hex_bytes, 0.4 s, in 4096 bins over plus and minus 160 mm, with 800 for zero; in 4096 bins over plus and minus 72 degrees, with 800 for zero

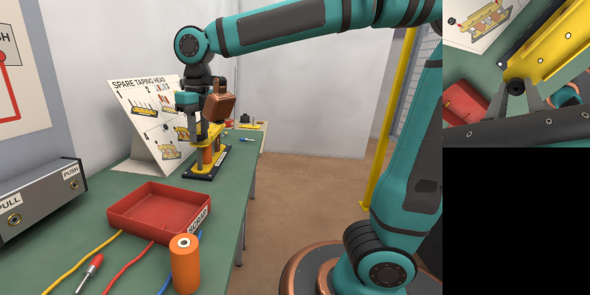R -61 183 587, 0 100 0, 72 0 70, 28. Camera 303, 0 35 94, 100 0 0

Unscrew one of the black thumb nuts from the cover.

8058027FC7FF7FF7F39B0
